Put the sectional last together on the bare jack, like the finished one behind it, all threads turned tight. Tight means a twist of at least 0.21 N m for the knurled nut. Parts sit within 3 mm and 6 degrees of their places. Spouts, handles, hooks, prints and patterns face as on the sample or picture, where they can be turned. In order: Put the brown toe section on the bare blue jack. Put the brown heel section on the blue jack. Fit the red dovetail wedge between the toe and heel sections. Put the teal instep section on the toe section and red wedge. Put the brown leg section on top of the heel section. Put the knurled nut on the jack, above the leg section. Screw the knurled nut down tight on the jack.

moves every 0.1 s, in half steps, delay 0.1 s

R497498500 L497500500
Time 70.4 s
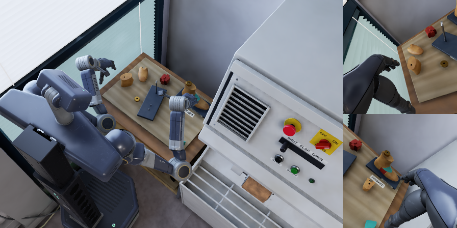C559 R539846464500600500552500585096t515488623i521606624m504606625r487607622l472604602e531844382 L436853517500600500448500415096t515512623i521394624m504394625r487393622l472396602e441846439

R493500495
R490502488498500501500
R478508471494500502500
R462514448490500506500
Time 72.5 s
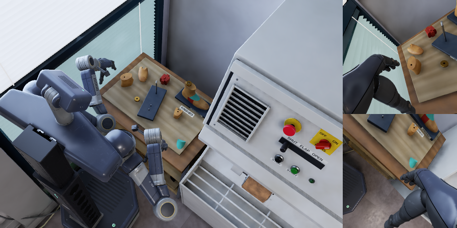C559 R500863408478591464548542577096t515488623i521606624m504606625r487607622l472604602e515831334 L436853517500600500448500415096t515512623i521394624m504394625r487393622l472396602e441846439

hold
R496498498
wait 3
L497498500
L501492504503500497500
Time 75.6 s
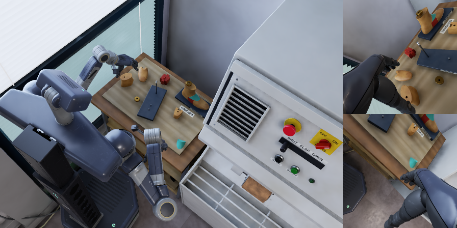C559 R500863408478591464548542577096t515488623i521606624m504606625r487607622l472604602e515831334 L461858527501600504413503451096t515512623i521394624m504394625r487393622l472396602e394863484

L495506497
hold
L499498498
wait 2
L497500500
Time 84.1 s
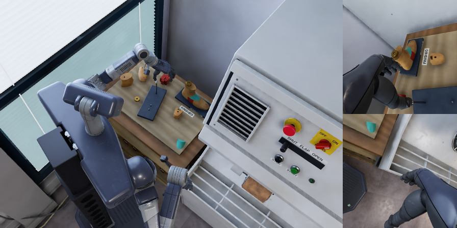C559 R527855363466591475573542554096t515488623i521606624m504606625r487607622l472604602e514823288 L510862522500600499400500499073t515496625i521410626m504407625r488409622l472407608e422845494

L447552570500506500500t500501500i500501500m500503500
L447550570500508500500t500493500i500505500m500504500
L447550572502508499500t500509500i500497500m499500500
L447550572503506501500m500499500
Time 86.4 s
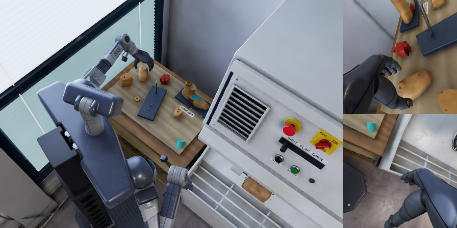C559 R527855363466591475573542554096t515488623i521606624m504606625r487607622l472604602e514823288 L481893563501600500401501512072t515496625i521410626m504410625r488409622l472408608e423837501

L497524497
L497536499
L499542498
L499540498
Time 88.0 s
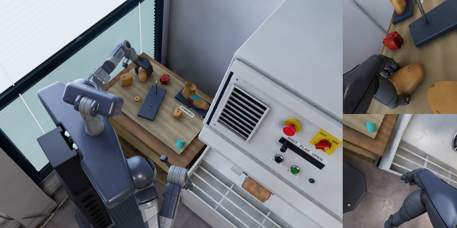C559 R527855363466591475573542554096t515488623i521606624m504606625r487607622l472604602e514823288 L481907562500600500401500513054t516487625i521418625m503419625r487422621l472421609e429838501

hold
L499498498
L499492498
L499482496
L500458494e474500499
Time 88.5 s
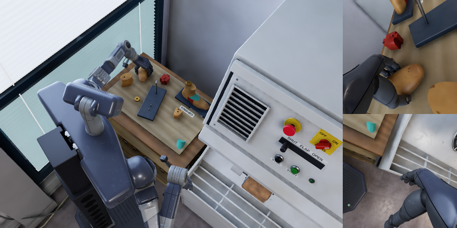C559 R527855363466591475573542554096t515488623i521606624m504606625r487607622l472604602e514823288 L481907562500600500401500513054t516488625i521419626m504420625r487423621l472424609e428838501

L500434489500502500500e463500498
L506424468500504500500e460512489
L512422445500506500500e458522479
L515426429500508500500t500468493i500519497
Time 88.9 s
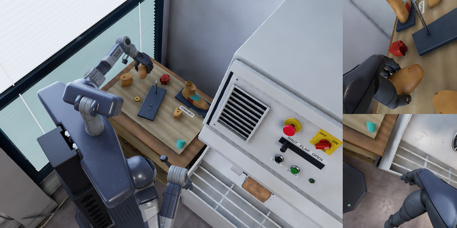C559 R527855363466591475573542554096t515488623i521606624m504606625r487607622l472604602e514823288 L481896561499600500401499514054t516488625i521419626m504420625r487423621l472424609e421839499

L517430424500510500500
L518434421499510498500
L518434421499508498500
L520436419498510501500
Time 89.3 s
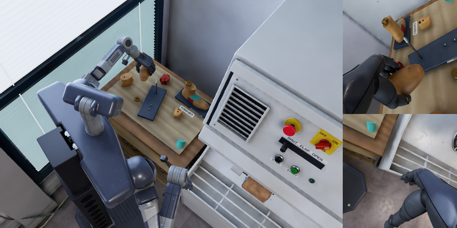C559 R527855363466591475573542554096t515488623i521606624m504606625r487607622l472604602e514823288 L486879543500600501402500521054t516488625i521419626m504420625r487423621l472424609e414845494

L520442414498510501500e493506492
L521464410500510500500e493514486
L521488405500512500500e499524475
L519516406498512501500e502534463
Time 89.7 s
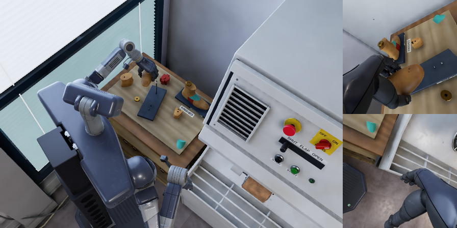C559 R527855363466591475573542554096t515488623i521606624m504606625r487607622l472604602e514823288 L490868524499600501404499528054t516488625i521419626m504420625r487423621l472424609e412848491

L518538415499510498500e503538454
L515552431499508498500e502538453
L511558447500506500500e501532455
L504560471500504500500
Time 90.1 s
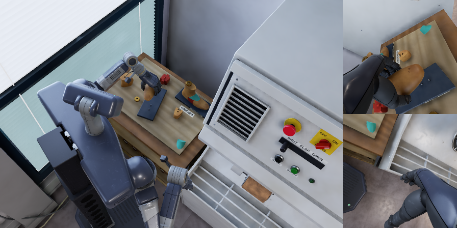C559 R527855363466591475573542554096t515488623i521606624m504606625r487607622l472604602e514823288 L494873507500600501406500535054t516488625i521419626m504420625r487423621l472424609e412856481

L500560489
L499560498
L498556501
L497546499t499468493r501504500
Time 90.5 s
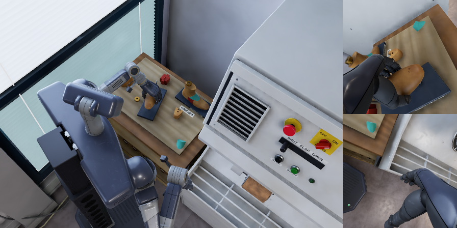C559 R527855363466591475573542554096t515488623i521606624m504606625r487607622l472604602e514823288 L495889502500600501407499537054t516488625i521419626m504420625r487423621l472424609e413861473

L497536499
L498522501
L497508499
hold
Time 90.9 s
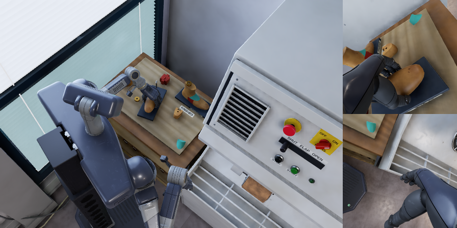C559 R527855363466591475573542554096t515488623i521606624m504606625r487607622l472604602e514823288 L495897502500600501407499537054t514488625i522419626m504420625r488422622l472424609e413863469

L500498500
L500498500
hold
hold
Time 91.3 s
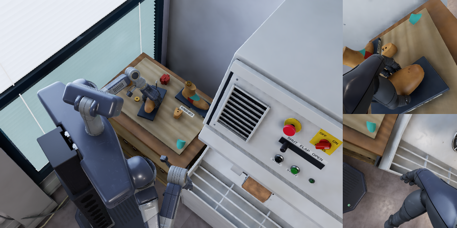C559 R527855363466591475573542554096t515488623i521606624m504606625r487607622l472604602e514823288 L495898502500600501407499537054t514488625i522419626m504420625r488422622l472424609e413863469

L497500499500496500500
L500502500500492500500t501468493
L500504500
L500506500500498500500
L497506499
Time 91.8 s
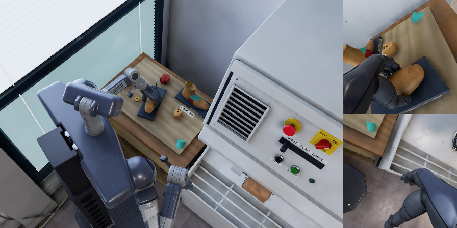C559 R527855363466591475573542554096t515488623i521606624m504606625r487607622l472604602e514823288 L495898502500600501406499534054t514488625i522419626m504420625r488422622l472424609e413863468

L497506499
hold
hold
Lt502468493i498519497
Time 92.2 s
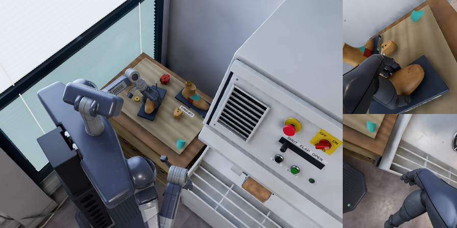C559 R527855363466591475573542554096t515488623i521606624m504606625r487607622l472604602e514823288 L495900502499600501406499533054t514488625i522419626m504420625r488422622l472424609e413864467

hold
hold
L499502498
L499508498
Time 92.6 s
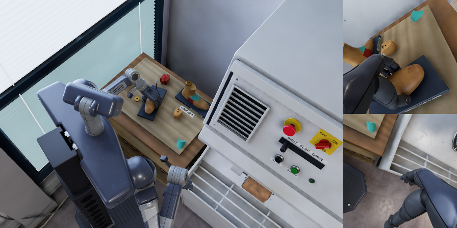C559 R527855363466591475573542554096t515488623i521606624m504606625r487607622l472604602e514823288 L495900502499600501406499533054t515488625i521419626m504420625r488422622l472424609e413864467

L500508500
L500506500t501475496i500514498m501508499r500503499
Lt500491500i500505500m500503500r500501500
Lt500501500i500499500m500499500r500499500l500499500
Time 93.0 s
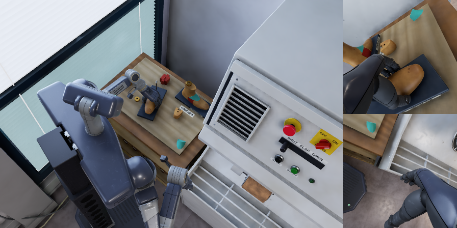C559 R527855363466591475573542554096t515488623i521606624m504606625r487607622l472604602e514823288 L495902502499600501406499533054t515489625i521419626m504420625r488423622l472424609e413864467

Lt500502500i500498500m500498500r500498500l500497500
Lt500502500i500496500m500496500r500496500l500496500
L497500499t500503500i499496500m500495500r500495500l500495500
Lt500506500i500493500m500491500r500491500l500488499
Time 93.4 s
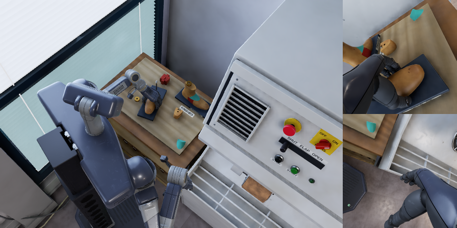C559 R527855363466591475573542554096t515488623i521606624m504606625r487607622l472604602e514823288 L495902502499600501406499533061t515492625i521416626m504418625r488419622l472421609e413864467

Lt500504500m500492500
Lt500501500i500497500m500493500
Li500501500l500498500
hold
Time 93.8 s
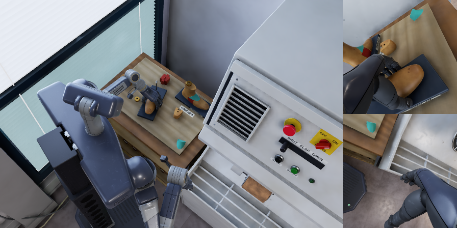C559 R527855363466591475573542554096t515488623i521606624m504606625r487607622l472604602e514823288 L495902502499600501406499533072t515496625i521410626m504409625r488412622l472410608e413864466

Lt500499500m500499500
Lm500501500
hold
Lm500502500
L498498501
L498490501m500502500
L497476499m500502500
L499456498e495490521
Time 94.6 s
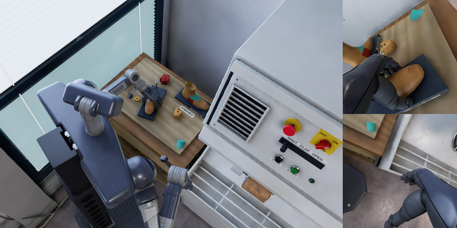C559 R527855363466591475573542554096t515488623i521606624m504606625r487607622l472604602e514823288 L495902502499600501406499533070t515495625i521411626m504410625r488411622l472409609e413864467

L500440500
L498450501
L497470499
L497486499
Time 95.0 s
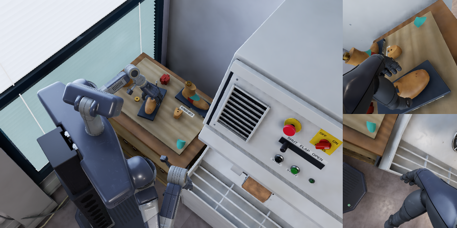C559 R527855363466591475573542554096t515488623i521606624m504606625r487607622l472604602e514823288 L495891502499600501406499533069t515495625i521411626m504412625r488411622l472409609e413862471

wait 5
L498500501
hold
hold
hold
Li500499500m500501500
Lt500504500i499495500m500511498r500507499l501502501
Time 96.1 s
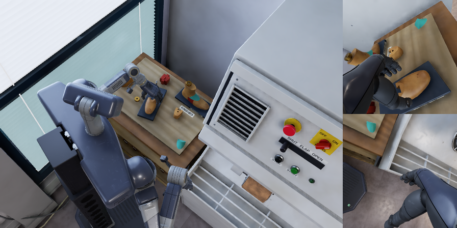C559 R527855363466591475573542554096t515488623i521606624m504606625r487607622l472604602e514823288 L495889502499600501406499533069t515495625i521411626m504412625r488411622l472409609e413861472

Lt500510500i497489500m501533481r500528490l502518502
Lt500514499i495486499m502539463r502545467l506544490
Lt500512498i496489498m502527458r503537453l507549464
Lm501511474r502517463l504527452
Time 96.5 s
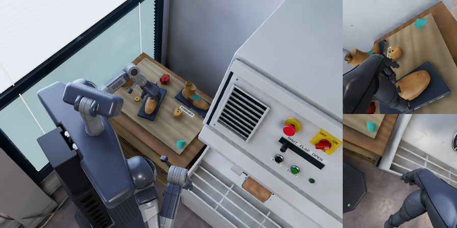C559 R527855363466591475573542554096t515488623i521606624m504606625r487607622l472604602e514823288 L495889502499600501406499533069t515508624i517397625m505451596r489452598l477446604e413861472

Ll500506466
Lm500501494l499497487
Lt500501500r500500498l500499497
Lr500499495l501500498
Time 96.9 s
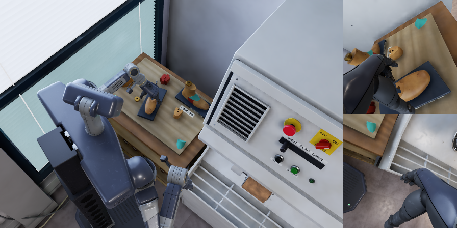C559 R527855363466591475573542554096t515488623i521606624m504606625r487607622l472604602e514823288 L495889502499600501406499533072t515512623i516394624m506456576r490461571l478461562e413861472

L499496498
L501490497500496500500r500500498
L504486499498490501500r500500499
L508492497496478501500
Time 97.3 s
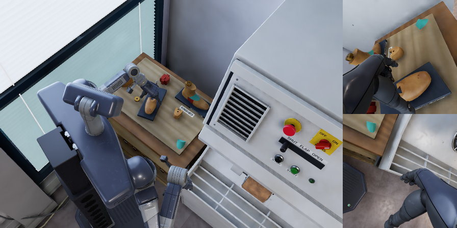C559 R527855363466591475573542554096t515488623i521606624m504606625r487607622l472604602e514823288 L496888502499600501405499531072t515513623i516394624m506456574r490460567l479461560e413861472

L512498498496470501500t500494502i499511502
L516502496496466499500t500488502i499517502
L515502495496464499500t500489501i500515501
L515502495496464499500t500489500i500511500
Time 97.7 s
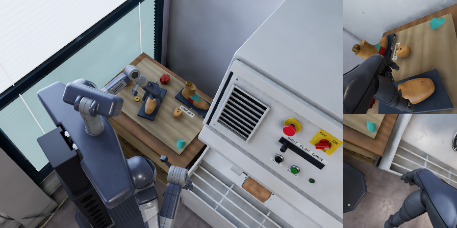C559 R527855363466591475573542554096t515488623i521606624m504606625r487607622l472604602e514823288 L499888501499600497400499508056t515504625i515408626m506456574r490460566l479461560e414863469

L516502496494464500500t500491500i500504500
L515502495494464500500t500490500i500504500
L515502495496462499500t500498500i500504500l500500499
L513500495496462499500t500502500i500500499e507508478
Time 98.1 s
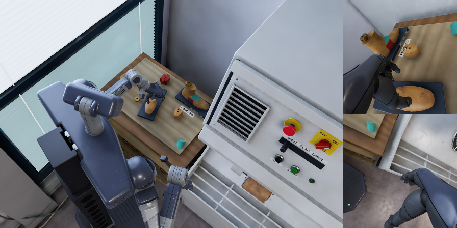C559 R527855363466591475573542554096t515488623i521606624m504606625r487607622l472604602e514823288 L503888500500600492402499480041t515492625i515416626m506456574r490460566l479461560e417866463

L513500495495464498500t500498500i500501500e506506481
L515502495497464497500t500498500
L515502495497464497500
L513502495495464498500t500497500
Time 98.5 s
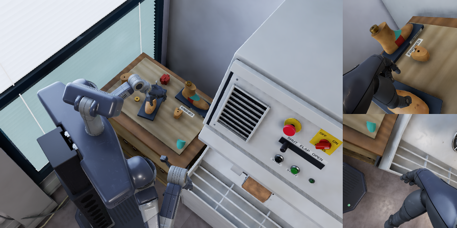C559 R527855363466591475573542554096t515488623i521606624m504606625r487607622l472604602e514823288 L506889499505599489412499453040t515491625i515417626m506456574r490460566l479461559e419868458

L514502497497464497500t500491499i501510499m500500499r500500499
L515502495497464497500t500502500i500500499r500500499
L515502495496462495500t500501500i500497500m500500501r500500501l500500501
L513502495496462495500m500500501r500500501
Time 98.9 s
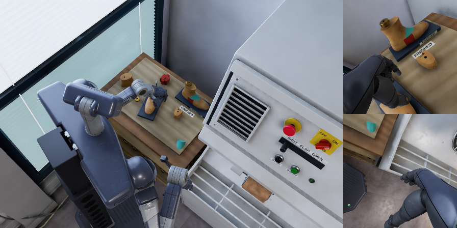C559 R527855363466591475573542554096t515488623i521606624m504606625r487607622l472604602e514823288 L510889498510599488428499430035t515489625i515421625m506456574r490460565l479461559e421869454

L513502495497464497500
L513502495497464497500
L513502495498464494500
L514502493498464494500
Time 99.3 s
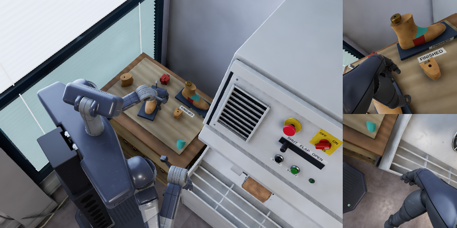C559 R527855363466591475573542554096t515488623i521606624m504606625r487607622l472604602e514823288 L514890497516598489451499413037t515489625i515418625m506456574r490460566l479461560e423869454

L514502493498462494500
L513500495498462494500
L513502495498464494500e518494527
L513502495500464494500e524492530
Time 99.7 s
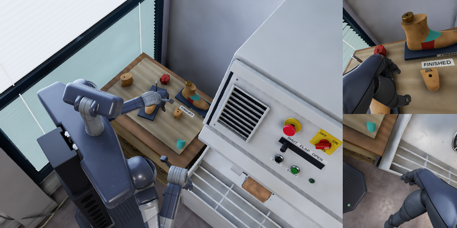C559 R527855363466591475573542554096t515488623i521606624m504606625r487607622l472604602e514823288 L518890496523597494478499403037t515489625i515418625m506456574r490460566l479461560e427869456

L514502493500462494500
L514502493500462494500
L514502493501464496500
L514502493501464496500
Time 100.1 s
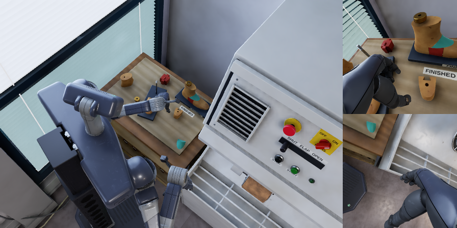C559 R527855363466591475573542554096t515488623i521606624m504606625r487607622l472604602e514823288 L521891495528596501506500400037t515489625i515418625m506456574r490460566l479461560e433867462

L515500495500464494500
L515500495500464494500
L514502493501462496500
L514502493502462495500
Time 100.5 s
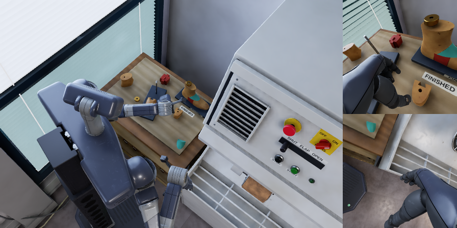C559 R527855363466591475573542554096t515488623i521606624m504606625r487607622l472604602e514823288 L525891494530595510534499406037t515489625i515418625m506456574r490460566l479461560e442864465

L514502493502464495500
L514502493502464495500
L514502493503464497500
L515502495503464497500
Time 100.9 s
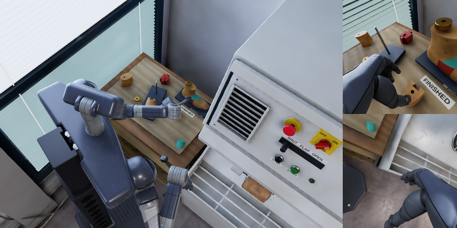C559 R527855363466591475573542554096t515488623i521606624m504606625r487607622l472604602e514823288 L529892492529593521559500419037t515489625i515418625m506456574r490460566l479461560e453861466

L517502494503464497500
L516502492505464496500e553472494
L514500493505466496500
L511500496503468497500
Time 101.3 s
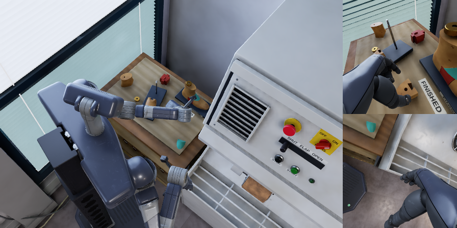C559 R527855363466591475573542554096t515488623i521606624m504606625r487607622l472604602e514823288 L533893491524592532579500439037t515489625i515418625m506456574r490460566l479461560e465855464

L509502497501474497500
L506500498501486497500
L502500499502494499500
L498500501500498500500
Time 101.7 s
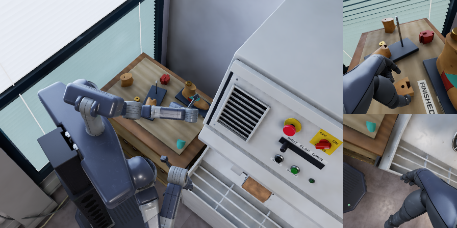C559 R527855363466591475573542554096t515488623i521606624m504606625r487607622l472604602e514823288 L535893491520591537588500453037t515489625i515418625m506456574r490460566l479461560e472851462

L498498501
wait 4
L496498501
hold
hold
